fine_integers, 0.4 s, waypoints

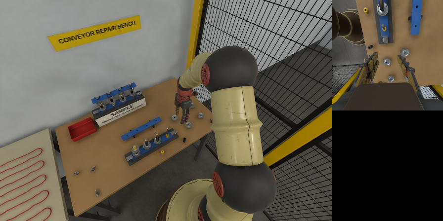R 556 -91 165, 0 1 -100, 98 22 0, 62. Base. Camera 50 167 938, 59 -19 -79, -30 -95 0
55637,-9056,16522,-19567,-24416,-126,6207,0,0,0

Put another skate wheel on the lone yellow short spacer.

60406,-24200,11735,-20789,-23468,27,6208,10,3,1
